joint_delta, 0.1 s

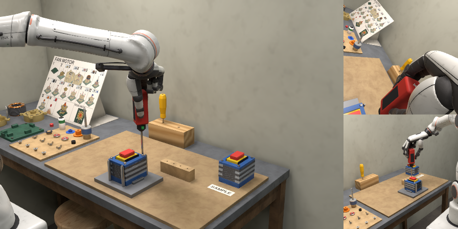R joints 41 0 103 26 88 -121, 534 -160 1071, 18 14 -97, 75 62 23, 38, tips 20 37 176, 34 92 178, 8 100 177, -14 61 80, -31 59 72. Torso joints 407. Base. Camera -407 -1050 1496, 73 59 -33, 62 -78 -2

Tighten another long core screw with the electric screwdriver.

R499501505501496499485t506547482i496475491m500478492r500500500l501500501
